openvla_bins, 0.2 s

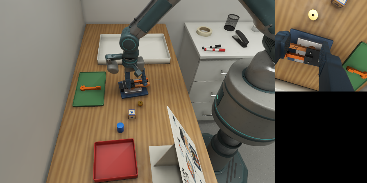R -36 -29 914, -3 69 72, -97 14 -17, 63. Base. Camera 736, 3 -69 -73

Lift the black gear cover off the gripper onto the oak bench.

109 111 145 128 130 129 179 128 128 128
